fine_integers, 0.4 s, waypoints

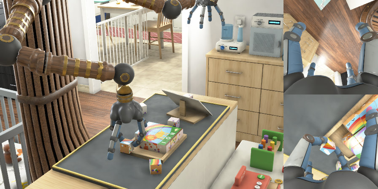R 577 -436 61, 0 4 -100, 99 -10 0, 36, tips 0 -28 179, 132 0 168, 0 28 179, -132 0 168. L 574 755 290, 0 0 -100, 0 -100 0, 195, tips 0 110 179, 110 0 179, 0 -110 179, -110 0 179. Base. Camera 1180 -1656 801, -38 85 -37, 92 39 -4
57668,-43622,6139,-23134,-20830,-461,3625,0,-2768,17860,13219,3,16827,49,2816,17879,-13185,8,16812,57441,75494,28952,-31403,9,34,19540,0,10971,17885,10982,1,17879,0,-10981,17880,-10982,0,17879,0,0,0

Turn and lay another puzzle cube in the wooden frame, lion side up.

57668,-43622,5939,-23169,-20897,-401,4187,0,-3110,17885,13214,3,16832,48,3166,17916,-13189,8,16806,57445,75485,28960,-31402,18,17,19540,0,10971,17885,10982,1,17879,0,-10981,17880,-10984,0,17878,1,11,-1
